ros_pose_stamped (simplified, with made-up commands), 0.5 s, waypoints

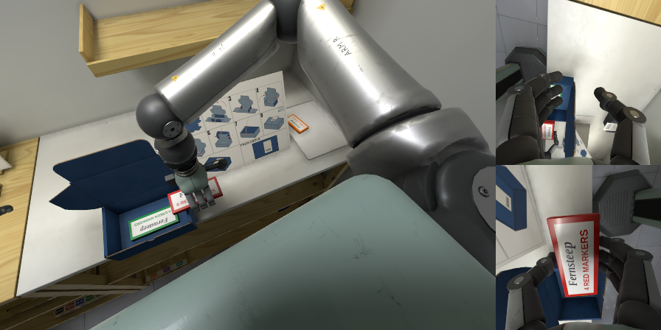R 398 -26 121, 0 -1 -100, -100 9 0, 60, tips 0 -41 145, 23 37 146, 0 37 146, -23 37 146. L 518 365 274, 5 -4 -100, 100 3 5, 49, tips 0 34 145, 23 -33 146, 0 -33 146, -23 -33 146. Base. Head -29 58. Camera 115 -32 668, 46 -26 -85, -49 -87 0
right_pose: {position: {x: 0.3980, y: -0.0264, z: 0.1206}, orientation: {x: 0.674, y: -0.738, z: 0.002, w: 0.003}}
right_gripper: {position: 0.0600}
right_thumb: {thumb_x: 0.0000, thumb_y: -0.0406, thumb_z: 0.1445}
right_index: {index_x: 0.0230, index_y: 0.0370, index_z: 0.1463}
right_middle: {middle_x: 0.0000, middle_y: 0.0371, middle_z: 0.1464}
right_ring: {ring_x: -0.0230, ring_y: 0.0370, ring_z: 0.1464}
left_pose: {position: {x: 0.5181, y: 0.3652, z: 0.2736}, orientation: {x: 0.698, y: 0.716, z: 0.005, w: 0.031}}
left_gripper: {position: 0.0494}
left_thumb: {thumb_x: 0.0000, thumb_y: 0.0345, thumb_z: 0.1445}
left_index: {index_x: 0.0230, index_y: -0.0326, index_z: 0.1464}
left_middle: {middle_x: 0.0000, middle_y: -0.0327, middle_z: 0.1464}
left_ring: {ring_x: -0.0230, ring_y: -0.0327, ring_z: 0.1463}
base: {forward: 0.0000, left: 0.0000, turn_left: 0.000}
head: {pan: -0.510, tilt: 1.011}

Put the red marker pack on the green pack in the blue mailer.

right_pose: {position: {x: 0.4179, y: 0.1114, z: 0.1106}, orientation: {x: 0.675, y: -0.738, z: 0.000, w: 0.000}}
right_gripper: {position: 0.0451}
right_thumb: {thumb_x: 0.0000, thumb_y: -0.0263, thumb_z: 0.1427}
right_index: {index_x: 0.0230, index_y: 0.0290, index_z: 0.1453}
right_middle: {middle_x: 0.0000, middle_y: 0.0292, middle_z: 0.1454}
right_ring: {ring_x: -0.0230, ring_y: 0.0279, ring_z: 0.1453}
left_pose: {position: {x: 0.5181, y: 0.3644, z: 0.2738}, orientation: {x: 0.696, y: 0.717, z: 0.004, w: 0.032}}
left_gripper: {position: 0.0498}
left_thumb: {thumb_x: 0.0000, thumb_y: 0.0339, thumb_z: 0.1446}
left_index: {index_x: 0.0230, index_y: -0.0331, index_z: 0.1460}
left_middle: {middle_x: 0.0000, middle_y: -0.0330, middle_z: 0.1462}
left_ring: {ring_x: -0.0230, ring_y: -0.0330, ring_z: 0.1461}
base: {forward: -0.0002, left: 0.0004, turn_left: 0.000}
head: {pan: -0.493, tilt: 1.009}
